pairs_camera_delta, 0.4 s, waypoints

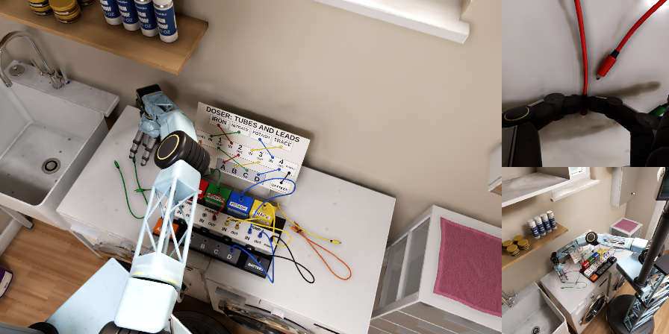R -399 -109 1627, -12 53 84, -52 69 -50, 4, tips 0 -16 157, 30 121 160, 0 12 160, -30 120 161. Base. Camera 1401, 5 -48 -88

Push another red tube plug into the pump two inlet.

position x=+0 y=-5 z=-8 grip=-4 thumb thumb_x=+0 thumb_y=+5 thumb_z=-2 index index_x=+0 index_y=-5 index_z=+4 middle middle_x=+0 middle_y=-7 middle_z=-4 ring ring_x=+0 ring_y=-5 ring_z=+4 | base forward=+0 left=+0 turn_left=+0.0
